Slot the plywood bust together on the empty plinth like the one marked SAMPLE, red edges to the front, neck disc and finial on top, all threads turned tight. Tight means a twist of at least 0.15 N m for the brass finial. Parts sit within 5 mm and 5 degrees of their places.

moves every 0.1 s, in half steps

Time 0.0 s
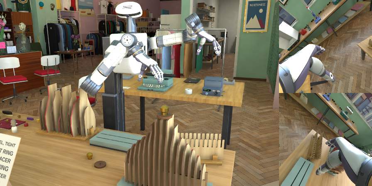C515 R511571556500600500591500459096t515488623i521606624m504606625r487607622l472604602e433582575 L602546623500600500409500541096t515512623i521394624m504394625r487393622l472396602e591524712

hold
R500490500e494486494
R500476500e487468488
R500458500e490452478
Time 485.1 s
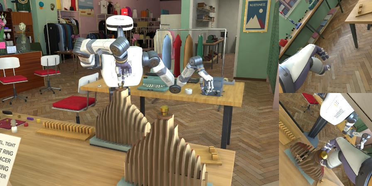C515 R473576563500600500506500600030t515524624i524569626m506570625r490540566l479540559e421534595 L612615662500600500436500577023t515472624i523434626m506434625r490460566l478461560e571622734

Rt500499500i500494500m500496500
Ri500495500m500496500
Ri500494500m500496500
Rt500503500
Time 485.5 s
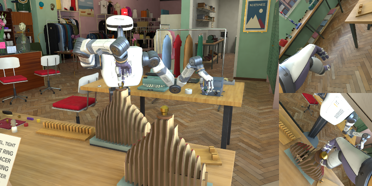C515 R473576563500600500506500600028t515523624i524565626m506567625r490540566l479540559e421534595 L612615662500600500436500577023t515472624i523434626m506434625r490460566l478461560e571622734

Rt501518495i499491497m500493497r500501498l500500499
Rt502529490i498486495m500488495r500500497l500500497
Rt502523493i498488496m500491497r500500497
R500500500500506500500t502523492i498487495m500490496r500500497
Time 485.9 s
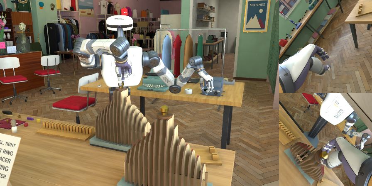C515 R473576563500600500506500600022t515527624i524564625m506565624r490540563l479540557e421534595 L612615662500600500436500577023t515472624i523434626m506434625r490460566l478461560e571622734

R500500500500528500500t503524492i498486495r500500497l501501498
R500500500500556500500t503523492r500500497l501501498
R498500500500584500500t503522493i498488496m499491497r500500497l500501498e404512496
R498500502500604500500t503524492i498487496m499490496r500500497l500500498e378530496
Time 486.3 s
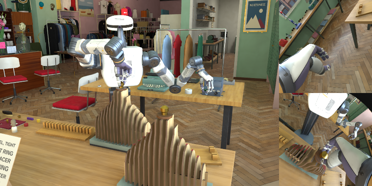C515 R473576563499600500540501592022t515527624i524563625m507565624r490540560l479541554e410534595 L612615662500600500436500577023t515472624i523434626m506434625r490460566l478461560e571622734

R496500500500612498500t504526491i497486495m499489496l500500498
R498500500500614498500t504528490i497485495m499488495r500501498l500501498
R500500502500614498500t504526491i497486495m500489496l500501498
R500500502500616498500t504525491
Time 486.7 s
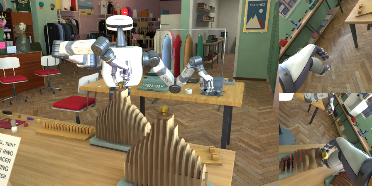C515 R473577563499600500593501537022t515527624i523564625m506565624r491541557l478542552e387535598 L612614662500600500436500577023t515472624i523434626m506434625r490460566l478461560e571622734

R500500500498612498500t503524492m500490496r499501499e430446552
R500500500498606498500t503523492i498487495
R500500502498598498500t503522493i498487496m499491497r499501499e488410556
R500500502500594500500r500502499
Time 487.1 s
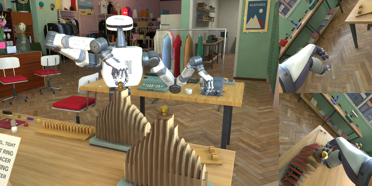C515 R473577563500600500593500464022t515527624i523564625m506565624r490542556l478542551e378522609 L612614662500600500436500577023t515472624i523434626m506434625r490460566l478461560e571622734

R500500502500592500500e546388562
R502500500500592500500
R500500500498592500500t503521494i499488496e600392570
R500500500500600502500t503520494e614414560
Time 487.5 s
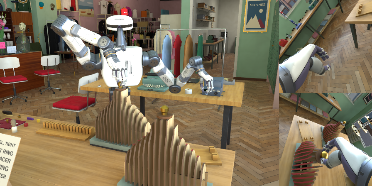C515 R473577563501600500554500416022t515527624i523564625m505565624r490543556l478542551e390500621 L612614662501600500436500577023t515472624i523434626m506434625r490460566l478461560e571622734

R500500500500608502500m500492497e600456526
R500502498500614502500t503519494e578500484
R500502496498616502500e566530452
R500502498500616502500e564550436
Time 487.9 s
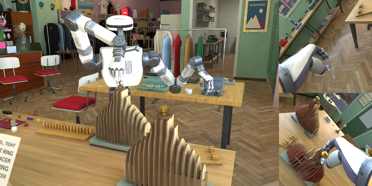C515 R473577563501600500480500402022t515527624i524564625m505565624r490543556l478542551e407497621 L612615662500600500436500577023t515472624i523434626m506434625r490460566l478461560e571622734

R502500500500614502500t503521494e564566428
R502500502502616502500e568572434
R500502500502616502500
R500502502502616502500
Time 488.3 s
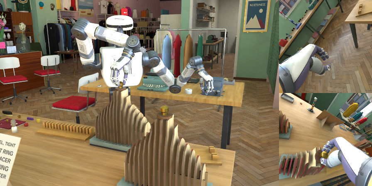C515 R473577563501600499416500446022t515527624i524564625m505565624r490543556l478542551e420509609 L612615662500600500436500577023t515472624i523434626m506434625r490460566l478461560e571622734

R500500502502610502500e580534488
R500500502502596502500
R502502502502572500500
R500500502502540500500t502520494e522516496
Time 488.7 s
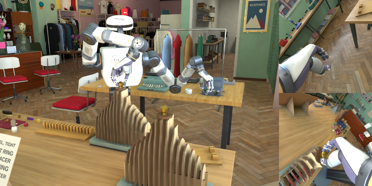C515 R473576563500600500400500509022t515527624i524564625m505565624r490543556l478542551e432516606 L612615662500600500436500577023t515472624i523434626m506434625r490460566l478461560e571622734

Rt502513496i498492497m501495498
Rt502515496i498491497m501494498
Rt502513496m500495498
Rt502517495i498489497m500493498
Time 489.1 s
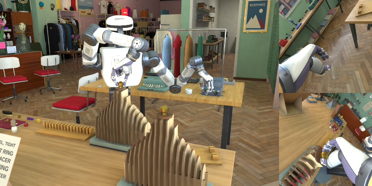C515 R473576563500600501401500516023t515527624i524564625m506565624r490543556l478542551e433516607 L612615662500600500436500577023t515472624i523434626m506434625r490460566l478461560e571623734

Rt501510498i499494499m500496499
Rt500501500i500499500m500499500
Rt500498500i500502500m500502500
Rt500496500i500504500m500504500
Rt500494500i500509500m500508500r500499502l500499501
Rt500494500i500509499r500498504l500498504
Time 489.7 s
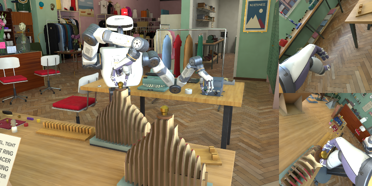C515 R473576563500600501401500516032t515522624i524569626m506569625r490543556l478541551e433516607 L612615662500600500436500577023t515472624i523434626m506434625r490460566l478461560e571623734

Rt500497500i500506500r500497505l500499503
Ri500502500r500499506l501499505
R500500498
Rr500500504l500500503
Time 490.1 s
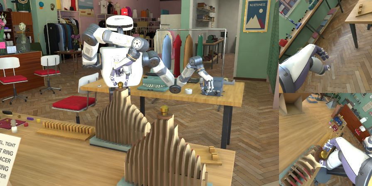C515 R473576563500600501401500516040t515519624i524575625m506574625r490541563l479540557e433516607 L612615662500600500436500577023t515472624i523434626m506434625r490460566l478461560e571623734

R500500498498490500500l500500502
R500500500498466500500r500500502l500500502
R498500500500438500500
R498500502500412500500r500500501e448462514
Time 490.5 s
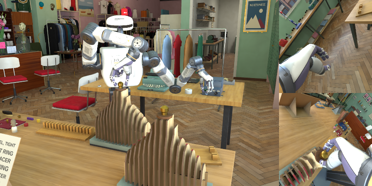C515 R473577563500600500400500494040t515519624i524575625m506574625r490541566l478540559e430514608 L612615662500600500436500577023t515472624i523434626m506434625r490460566l478461560e571623734

R498500500500394500500
R500498502500386498500
R500500500500388498500e396498496
R500498500500388500500
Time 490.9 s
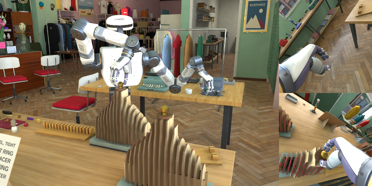C515 R473576563500600500432500427040t515519624i524575625m506574625r490540566l478540559e414509609 L612615662500600500436500577023t515472624i523434626m506434625r490460566l478461560e571622734

R500502500500386500500
R500500500500388500500e386526498
R498500500500388498500
R498500500500386498500e394550498
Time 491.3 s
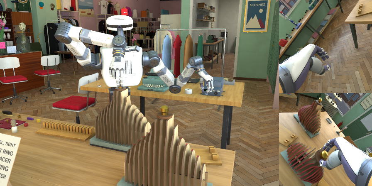C515 R473576563499600500505500400040t515519624i524575625m506574625r490540566l478540559e391514608 L612614662500600500436500577023t515472624i523434626m506434625r490460566l478461560e571622734

R498502498500390498500
R498502498500394498500
R500502498502400498500
R500500498502402500500e468584476
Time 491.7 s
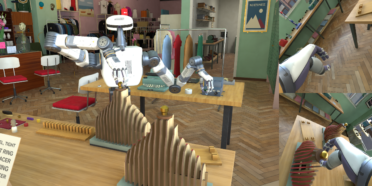C515 R473576563499600500571500430040t515519624i524575625m506574625r490540566l478540559e376527606 L612614662500600500436500577023t515472624i523434626m506434625r490460566l478461560e571622734

R502500498502404500500e490602464
R500502498502402500500e510612458
R498504496502398500500
R498504498502392500500
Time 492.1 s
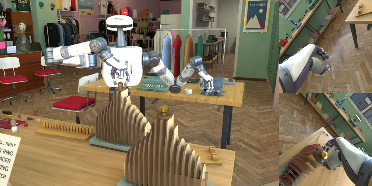C515 R472576563499600500600501491040t515519624i524575625m506574625r490540566l478540559e378546599 L612614662500600500436500577023t515472624i523434626m506434625r490460566l478461560e571622734

R502502500502388500500
R504500502502386500500e596516468
R502500500500384500500e610494472
R502500500500386500500
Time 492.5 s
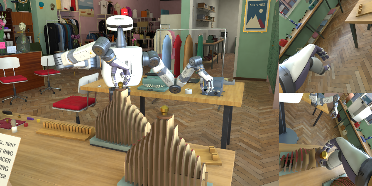C515 R473577563500600500577500564040t515519624i524575625m506574625r490540566l478540559e395551592 L612615662500600500436500577023t515472624i523434626m506434625r490460566l478461560e571622734

R502500502500388502500e618480490
R502502502500404502500e600456502
R502498502500426502500e576424516
R500498500500446502500e562410528
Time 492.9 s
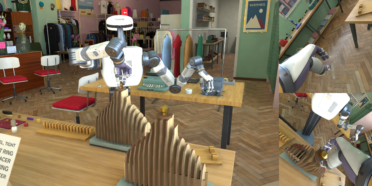C515 R473577563501600501521499598040t515519624i524575625m506574625r490540566l478540559e415543592 L612615661500600500436500577023t515472624i523434626m506434625r490460566l478461560e571622734

R498496500498466502500e544432524
hold
hold
hold
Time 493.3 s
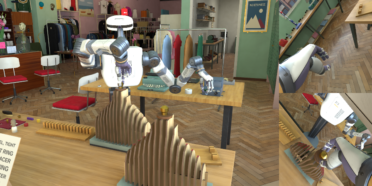C515 R473576563500600500506500600040t515519624i524575625m506574625r490540566l478540559e420534595 L612615662500600500436500577023t515472624i523434626m506434625r490460566l478461560e571623734

hold
R500500500t500502500i500498500m500499500
Rt500512500i500488500m500489500
Rm500489501
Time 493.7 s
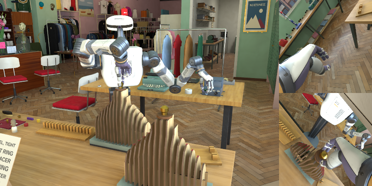C515 R473576563500600500506500600034t515522624i524571626m506571625r490540566l478540559e420534595 L612615662500600500436500577023t515472624i523434626m506434625r490460566l478461560e571623734

Rt500511500i500488500m500489500
Rt500502499i499498499m500500499
Rt501517494i498492497m500494496r500500498l501500499
Rt503532487i497486494m499487493r500500497l500500497
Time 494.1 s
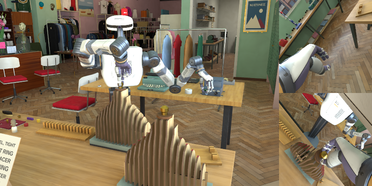C515 R473577563500600500506500600024t515527624i524565625m506566625r490540566l479540559e420534595 L612615662500600500436500577023t515472624i523434626m506434625r490460566l478461560e571623734

Rt504538483i497481493m499483492l501500497
Rt504536484r500500497
R500500502500516500500i497480493m500482492r500500497l501501498
R500500502500538500500l500500498
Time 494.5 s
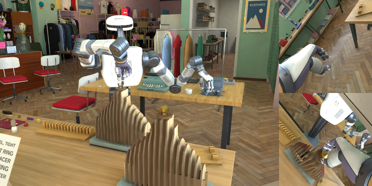C515 R473577563500600500509500600021t515529624i524565625m506565624r490540562l479540556e419534595 L612615662500600500436500577023t515472624i523434626m506434625r490460566l478461560e571623734

R498500500500564500500t505536484r500500497l500500498
R498500500500586500500l500500498e406510498
R498500500500600500500i497481493m498482492r500501497l500501498e386524500
R500500500500604498500e382532506
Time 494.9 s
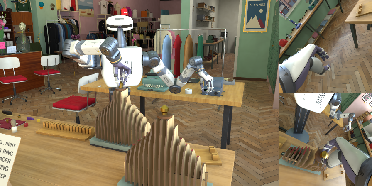C515 R473577563499600500559501580021t514528624i524564625m507565624r490540559l479540553e403536595 L612615662500600500436500577023t515472624i523434626m506434625r490460566l478461560e571623734

R500500500500604498500
R500500500500606498500r499501498l500501498
R500500500500606498500e414464542
R500500502498604498500
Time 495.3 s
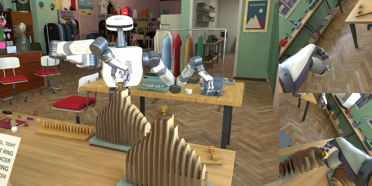C515 R473577563499600501598501521021t514529624i525564625m507565624r490542556l478542551e383535600 L612615662500600500436500577023t515472624i523434626m506434625r490460566l478461560e571623734

R500500502498602500500t507536483r500502499e454432550
R502500500500600500500
R502500500500598498500e506402556
R502500500498596500500
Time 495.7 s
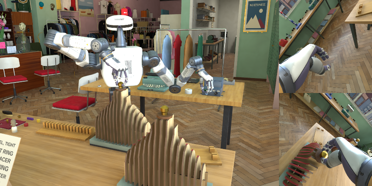C515 R473577563500600501588501453021t515529624i525564625m507565624r490543556l478542551e378520610 L612614662500600500436500577023t515472624i523434626m506434625r490460566l478461560e571622734

R500500502498588500500
R500500500498574500500e546438532
R498500498498560500500e532470512
R498500496500550502500e526488500
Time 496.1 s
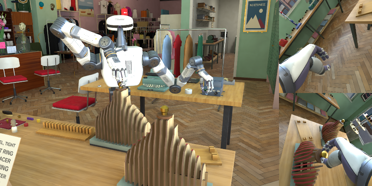C515 R473577563501600500552500415021t515529624i525564625m507565624r490543556l478542551e386506617 L612615662500600500436500577023t515472624i523434626m506434625r490460566l478461560e571622734

R500500498500542502500e524494496
R502498500500540502500e522500492
R502500502500540502500e522502490
R500500500500540500500e526500492
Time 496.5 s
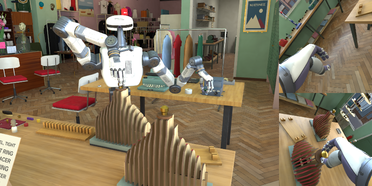C515 R473577563500600500526500403021t515529624i525564625m507565624r490543556l478542551e391506616 L612615662500600500436500577023t515472624i523434626m506434625r490460566l478461560e571622734

R500500500500540500500
R500498500500540500500
R500498500500540502500
R500500500500540502500
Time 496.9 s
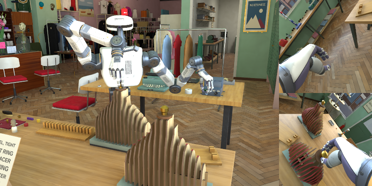C515 R473577563500600500498500400021t515529624i525564625m507565624r490543556l478542551e398504616 L612615662500600500436500577023t515472624i523434626m506434625r490460566l478461560e571623734

R500500500500540500500
R500498500500540500500
R500498500500540500500
R500500500500540500500t508536483i496480492e536502492
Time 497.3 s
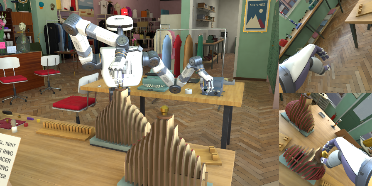C515 R473577563500600500470500405021t515529624i525564625m507565625r490543556l478542551e406502616 L612614662500600500436500577023t515472624i523434626m506434625r490460566l478461560e571623734

R502500500500540500500e528514482
R502500500500540502500e526522476
R500498500500534502500e520522478
R500498500500526500500
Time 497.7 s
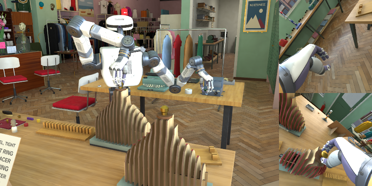C515 R473577563500600500446500416021t515529624i525564625m507565625r490543556l478542551e411505612 L612615662500600500436500577023t515472624i523434626m506434625r490460566l478461560e571622734

R500500500500518500500e510512490
R500498502502514500500
R500498500502514500500e506512492
R500500500500514500500
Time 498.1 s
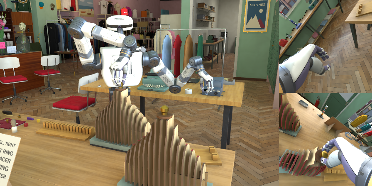C515 R473577563500600500437500422021t514529624i525564625m507566625r490543556l478542551e413507610 L612615662500600500436500577023t515472624i523434626m506434625r490460566l478461560e571622734

R500500500500514500500
R500498500500514500500
R500498500500514500500
R500500500500514500500t510536483
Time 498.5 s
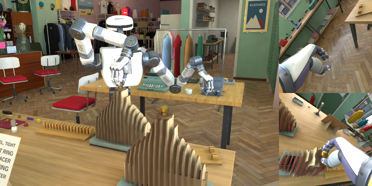C515 R473577563500600500430500428021t513529624i525564625m507566625r490543556l478542551e415508610 L612615662500600500436500577023t515472624i523434626m506434625r490460566l478461560e571623734

R500500500500514500500
R500498500500514500500
R500498500500514500500
R500500500500514500500t511536483i495480492
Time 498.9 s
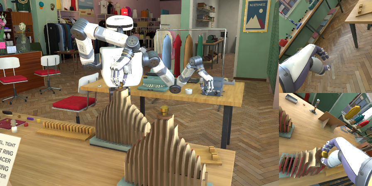C515 R473577563500600500424500435021t513529624i525564625m507566625r490543556l478542551e417509610 L612615662500600500436500577023t515472624i523434626m506434625r490460566l478461560e571623734

R500500502500514500500
R500498502500514500500
R500498500500516500500
R500500500500496500500
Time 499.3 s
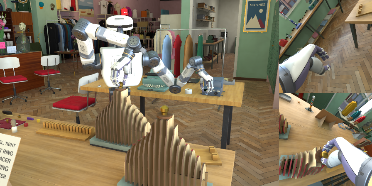C515 R473577563500600500419500442021t513529624i524564625m507566625r490543556l478542551e419509609 L612615662500600500436500577023t515472624i523434626m506434625r490460566l478461560e571623734

Rt512537483
hold
R500500500500502500500
hold
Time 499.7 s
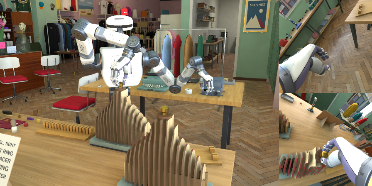C515 R473577563500600499422500438021t515529624i524564625m506565625r490543556l478542551e418509609 L612614662500600500436500577023t515472624i523434626m506434625r490460566l478461560e571623734

R500500500500506500500
R500500500500520500500
R500500500500530500500
hold
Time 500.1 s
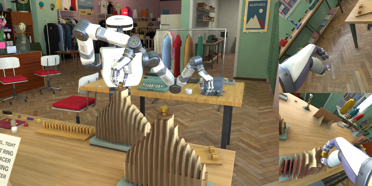C515 R473577563500600499415500447021t514529624i524564625m507566625r490543556l478542551e420510609 L612614662500600500436500577023t515472624i523434626m506434625r490460566l478461560e571623734

R500500502500510500500
hold
Rt513537483m499481492
Rt513536484i497481493m499482492
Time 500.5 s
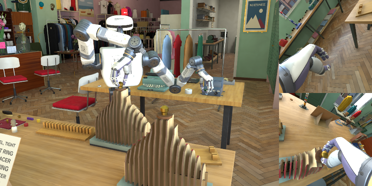C515 R473577563500600499414500450021t513529624i524564625m507566625r490543556l478542551e421510609 L612615662500600500436500577023t515472624i523434626m506434625r490460566l478461560e571623734

R500494500t507518495i498491497m499491497
R500486500t499500500i499500500m499500500
R500470500t500498500i499503500m500502500
R500452500t500497500i500505500m500504500
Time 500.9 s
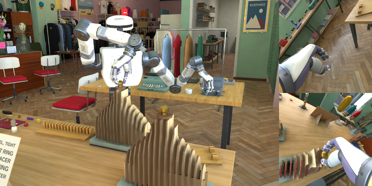C515 R473573563500600499413500450026t513526624i524566625m507568625r490543556l478542551e421509609 L612615661500600500436500577023t515472624i523434626m506434625r490460566l478461560e571623734

R500448502t502489500i500511500m500511500r500498502l500499502e502480516
R500458500t501490500m500509500r500499504l500499503e504482516
R500474500t501493500i500506500m500505500r500498507l501498506
Rt501499500l500499504
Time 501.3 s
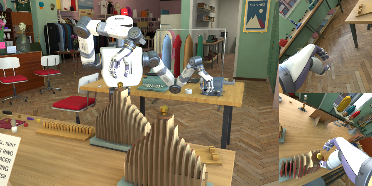C515 R473565563500600499413500451045t514517624i524576625m506577625r490541561l478540555e421506612 L612615662500600500436500577023t515472624i523434626m506434625r490460566l478461560e571623734

Rr500500504l500500502
Rr500500502l500500502
Rr500500502
R500500500
Rr500500502l500500502
Rr500499501
Rr500499501l501500501
R500498500l501499501
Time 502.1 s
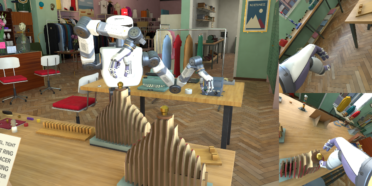C515 R473566563500600499413500451044t515517624i524576625m506576625r490540566l478540559e421506612 L612615662500600500436500577023t515472624i523434626m506434625r490460566l478461560e571623734

R498490500500498500500
R496480502
R486468506500494500500
R476460510500488500500
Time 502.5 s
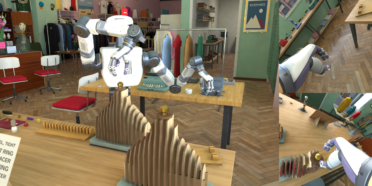C515 R472562563500600499414500449044t515517624i524576625m506576625r490540566l479539560e420505613 L612615662500600500436500577023t515472624i523434626m506434625r490460566l478461560e571623734

R460462516500482500500
R448466522500476500500
R436474528500470500500
R430478530500466500500e398486532
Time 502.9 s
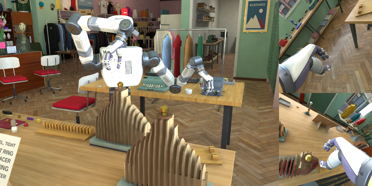C515 R462555568500600499423500436044t515517624i524576625m506576625r490540566l479539560e405501617 L612615662500600500436500577023t515472624i523434626m506434625r490460566l478461560e571623734

R426480532500464500500e394492534
R428480530500466500500e394502536
R430480530500466500500e398512534
R432482528502468500500e404518534
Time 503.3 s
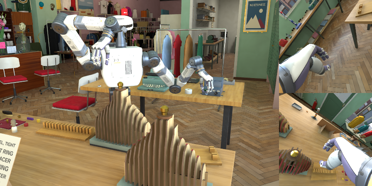C515 R447551574501600499441499419044t515517624i524576625m506576625r490540566l479539560e384501624 L612615662500600500436500577023t515472624i523434626m506434625r490460566l478461560e571623734

R442484524502472500500
R452488520500478500500
R468490514500484502500
R482494508500490502500
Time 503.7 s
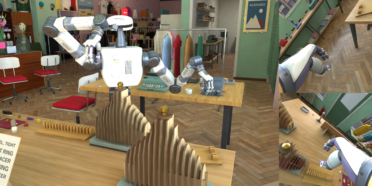C515 R437548578501600499456500410044t515517624i524576625m506576625r490540566l479539560e370505630 L612614662500600500436500577023t515472624i523434626m506434625r490460566l478461560e571623734

hold
hold
hold
hold
